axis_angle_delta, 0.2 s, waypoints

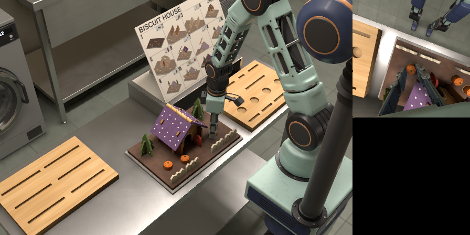R 398 -53 52, 0 0 -100, -57 82 1, 31. Base. Camera -288 825 1196, 50 -51 -70, -71 -71 0

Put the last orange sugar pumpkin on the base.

position: 0.0 0.0 -0.2; rotation: 0.02 -0.98 0.20 0.1; gripper: 2.8
base: 0.0 0.0 0.0
